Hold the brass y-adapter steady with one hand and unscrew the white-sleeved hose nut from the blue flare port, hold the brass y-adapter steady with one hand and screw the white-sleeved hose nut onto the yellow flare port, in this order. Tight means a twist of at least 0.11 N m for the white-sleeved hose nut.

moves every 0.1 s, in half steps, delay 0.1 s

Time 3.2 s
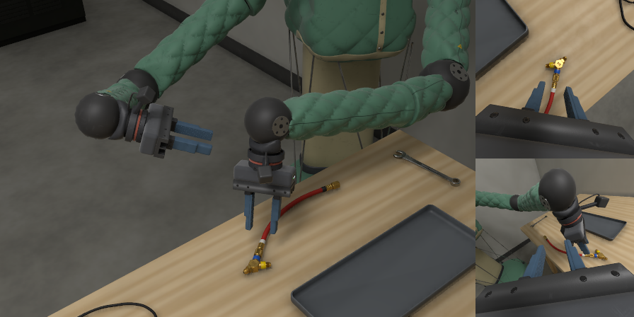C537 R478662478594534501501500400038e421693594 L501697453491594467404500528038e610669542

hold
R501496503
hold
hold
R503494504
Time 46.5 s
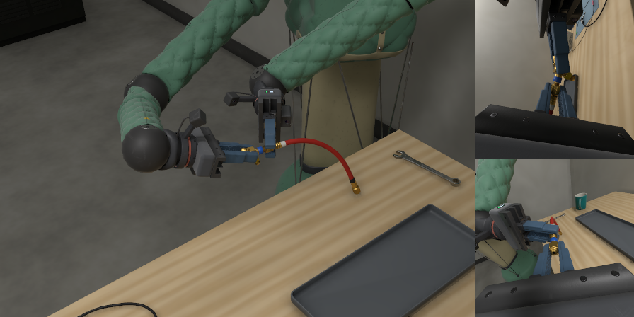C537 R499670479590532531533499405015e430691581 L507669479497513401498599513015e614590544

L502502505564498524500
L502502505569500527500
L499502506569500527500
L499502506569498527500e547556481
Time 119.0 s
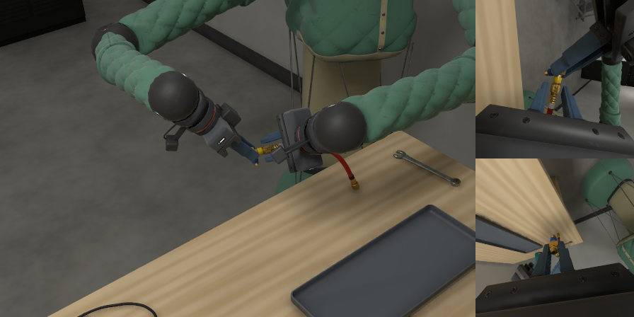C537 R498670479562576520469500595015e415654582 L505670483444559558481423560027e633645534

L503498504500500500500
hold
L504498502498500499500
L503496504488500497500
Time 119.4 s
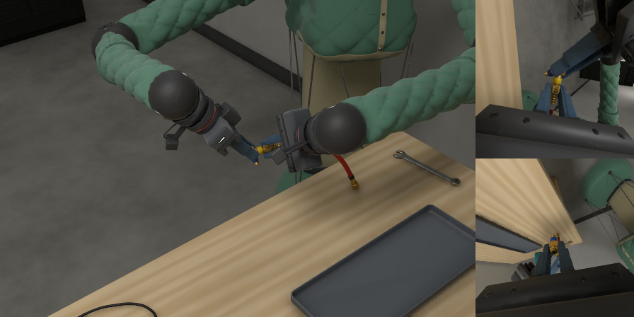C537 R498670479562576520469500595015e415654582 L505670483444559558481422560015e633645534

L503498504478500491500
L504498502457500483500
L503498499440502477500
L504498497432502476500
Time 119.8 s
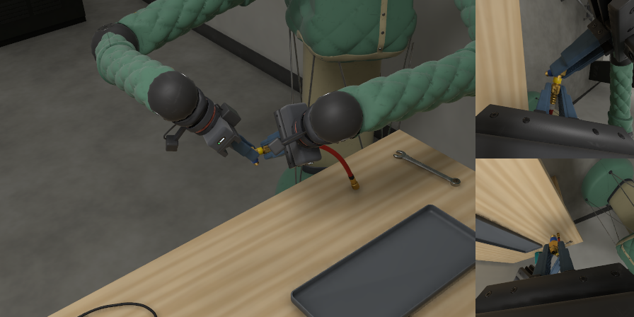C537 R498670479563575520469500595016e415654582 L505671483448570548476434571015e636640533

L504498495430500475500e507410503
L506498496430500475500
L506494496430500475500
L504494495430500475500
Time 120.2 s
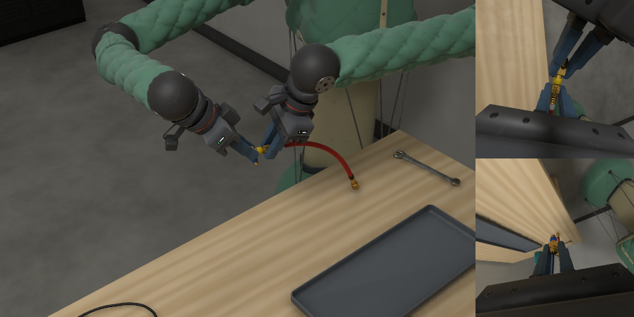C537 R498669479563575521468500595016e415654582 L505671482462592507469480593016e641619534

L504492495430500475500
L504492495430500475500
L505492498432500476500
L505492498430500475500
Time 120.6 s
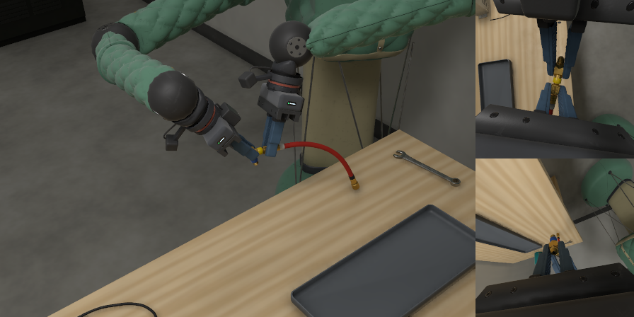C537 R498669479562576520468500595016e415654582 L505671481478589460470533590015e638598538

L506492496428502474500
L504490497428500474500
L504490497428500474500e405474523
L503490499431500473500e397486524
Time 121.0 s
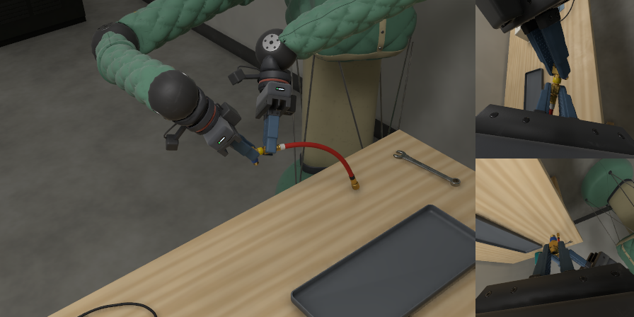C537 R498669479562576520469500595016e415654582 L506670480490561421479576561016e626584544

L504490500433500474500e396502521
L504490500443498479500e413516513
L504490502459498484500e446532501
L504492502478500491500e472534493
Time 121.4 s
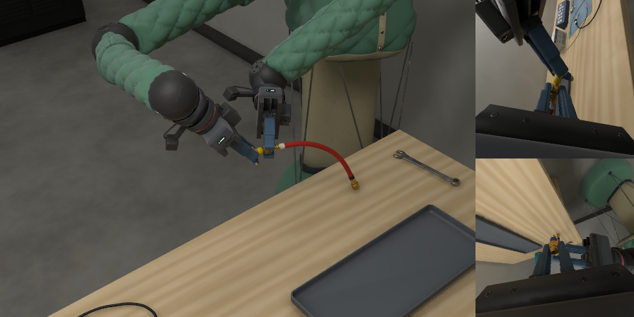C537 R498670479562576520469500595016e415654582 L506669479497520402493598520015e608581549

hold
hold
hold
L501496503499500502512
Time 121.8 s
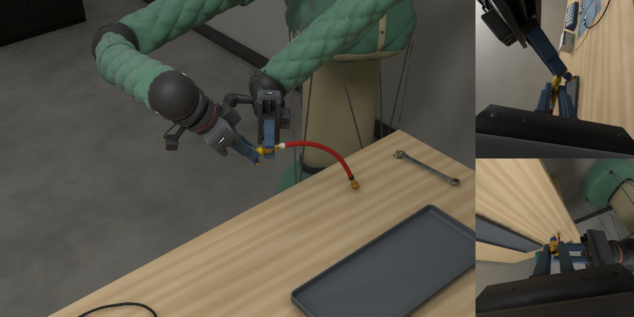C537 R498669479562576520469501595016e415654582 L506669479497510401497599511015e606583549

hold
hold
hold
L503498504498500499500
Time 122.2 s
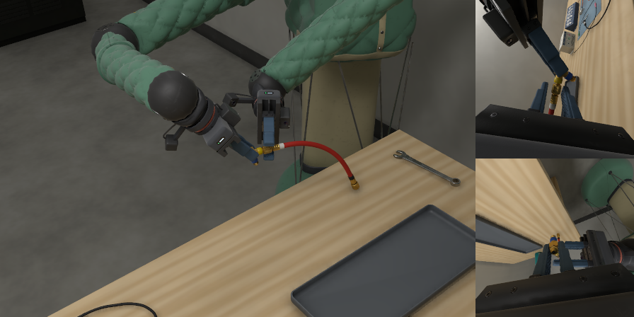C537 R498670479562576520469500595016e415654582 L506669479497510401496599510027e606583549

L502496505495500497500
L500496509488500497500
L499496511487502496500
L500496509487502496500
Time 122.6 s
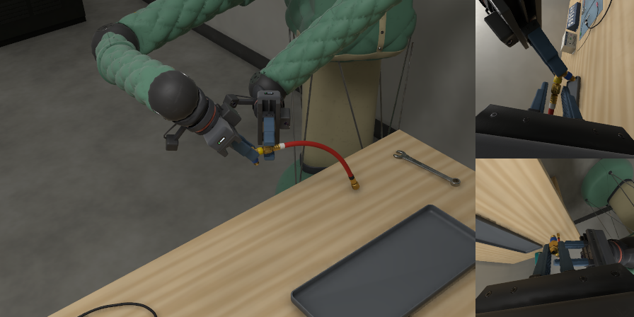C537 R498670479562576520469500595016e415654582 L506669479497508400497600508027e604583549

L502496505
L502496505496500498473
L503496504
hold
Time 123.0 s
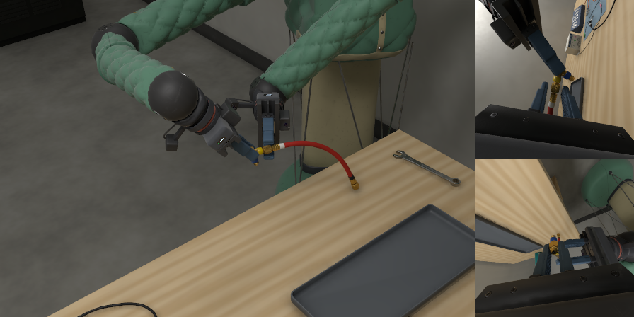C537 R498670479562576520469500595015e415654582 L506669481496500400500600500027e602583550

hold
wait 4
L504496500
hold
hold
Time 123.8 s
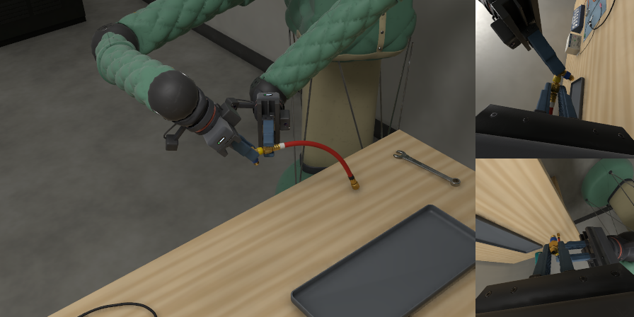C537 R498670479562576520469500595015e415654582 L506669481496500400500600500015e602583550

hold
R501496503500500500519
hold
hold
hold
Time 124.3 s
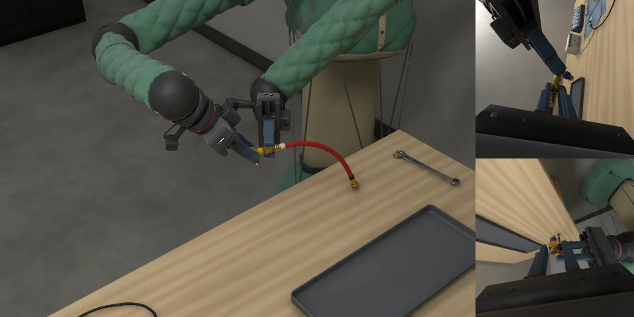C537 R498670479562576520469500595035e415654582 L506669480496500400500600500015e602583550

R497490501
R487478498
R477460493
R467444491
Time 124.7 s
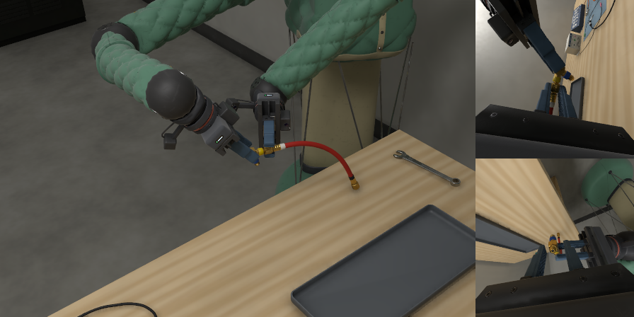C537 R497668479562576520469500595034e415654582 L506669480496500400500600500015e602583550

R463432489 L501500498505500503500
R463428489 L501506494513500506500
R466426488 L503514484526500510500
R467428491 L503524475537498516500
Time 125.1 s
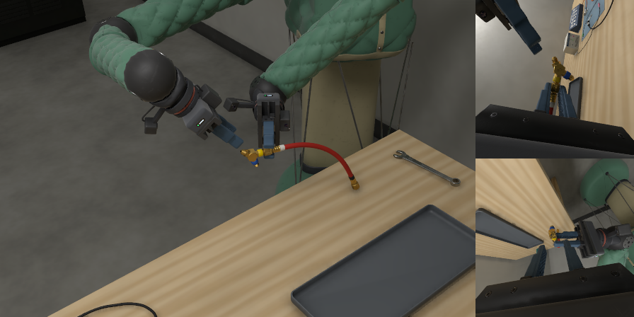C537 R490658476562576520469500595034e416649580 L506669480496503400499600503015e604584549

R475440492 L503530470544498519500
R484456497 L500532469547498518500
R491472500 L501532467549500519500e541546475
L500532469546500520500
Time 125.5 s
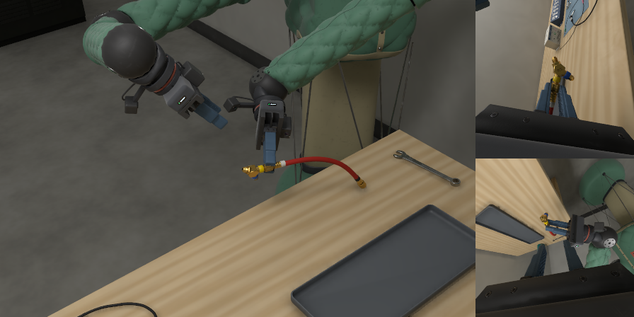C537 R484644474562576520469500595034e417644578 L506676473496533406487593534015e614589544

L499534470546498520500
L500534469549498519500
L499534470547498518500
L501534470548498521500
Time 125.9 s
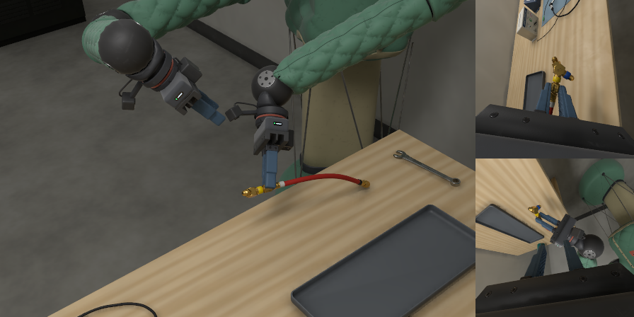C537 R483643474562576520469500595034e417644578 L505684466491562422476574562015e622597540

L498534472546498520500
L500532473546498520500
L498532477547498518500
L498532477546498520500
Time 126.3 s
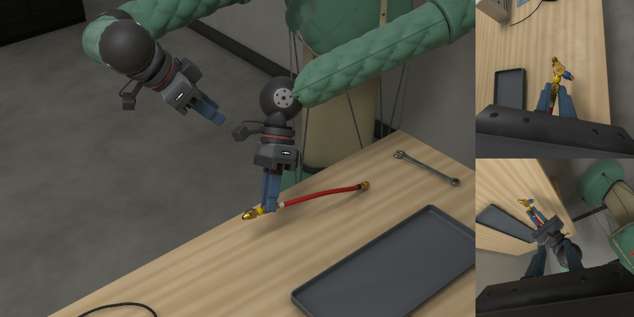C537 R483643474562576520469500595034e417644578 L504692460483583448467545583015e627611536

L498532481546498520500
L499530484546498520500
L497532483537500516500
L498538477522500509500
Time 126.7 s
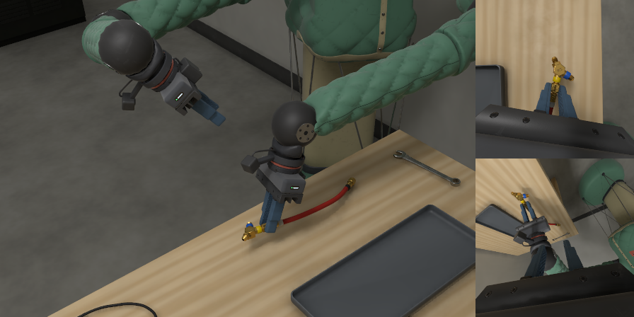C537 R483643474562576520469500595034e417644578 L503699455472593477462511592015e627628534

L500538478507500503500
L503528486
L503518495
L503508499
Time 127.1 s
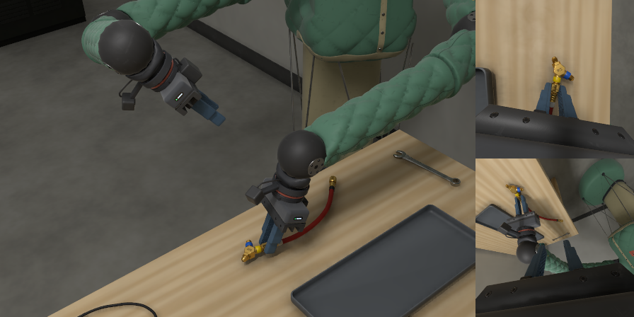C537 R483643474562576520469500595034e417644578 L503707450468594488462499593015e621638535

L504504502
hold
hold
hold
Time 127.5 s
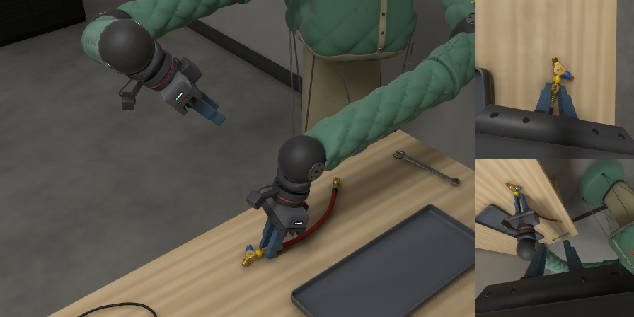C537 R483643474562576520469500595034e417644578 L503709450468594487462500593015e621639535

hold
hold
hold
hold
